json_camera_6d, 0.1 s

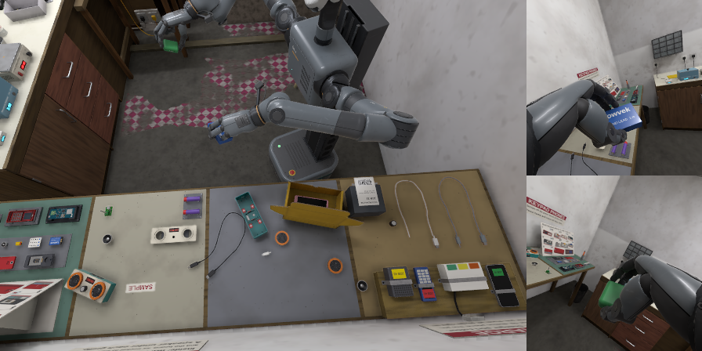R -366 -518 983, -38 65 66, -85 4 -53, 52, tips 17 13 124, 27 81 125, 6 80 124, -14 43 56. L -143 -152 836, -54 18 82, 75 -34 57, 45, tips 17 -16 124, 26 -77 125, 6 -77 125, -14 -43 56. Base. Camera 1097, -3 -37 -93
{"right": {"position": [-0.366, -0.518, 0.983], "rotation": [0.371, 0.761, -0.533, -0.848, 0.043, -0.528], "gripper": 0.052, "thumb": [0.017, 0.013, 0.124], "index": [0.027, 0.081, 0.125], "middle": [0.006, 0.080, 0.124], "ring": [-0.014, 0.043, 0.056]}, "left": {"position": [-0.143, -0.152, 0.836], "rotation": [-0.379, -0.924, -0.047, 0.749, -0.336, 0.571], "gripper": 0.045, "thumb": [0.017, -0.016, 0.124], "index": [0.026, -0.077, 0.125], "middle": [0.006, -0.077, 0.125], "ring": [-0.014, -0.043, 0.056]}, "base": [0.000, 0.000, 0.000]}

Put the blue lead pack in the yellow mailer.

{"right": {"position": [-0.368, -0.517, 0.984], "rotation": [0.370, 0.761, -0.533, -0.849, 0.045, -0.526], "gripper": 0.037, "thumb": [0.018, 0.029, 0.122], "index": [0.026, 0.072, 0.124], "middle": [0.006, 0.073, 0.123], "ring": [-0.013, 0.043, 0.056]}, "left": {"position": [-0.146, -0.150, 0.837], "rotation": [-0.380, -0.924, -0.047, 0.750, -0.337, 0.569], "gripper": 0.030, "thumb": [0.018, -0.032, 0.121], "index": [0.026, -0.068, 0.124], "middle": [0.005, -0.070, 0.123], "ring": [-0.014, -0.043, 0.056]}, "base": [-0.012, 0.000, 0.004]}
